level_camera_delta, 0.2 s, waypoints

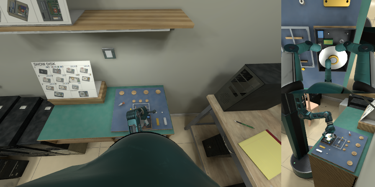R 22 768 306, 14 99 2, -45 8 -89, 47, tips 0 -30 136, 26 15 136, -31 18 137. Base. Head 7 54. Camera 1673, 0 81 59, 100 0 0

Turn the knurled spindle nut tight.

R510507479499500498503i500500500m497501505 B500500500
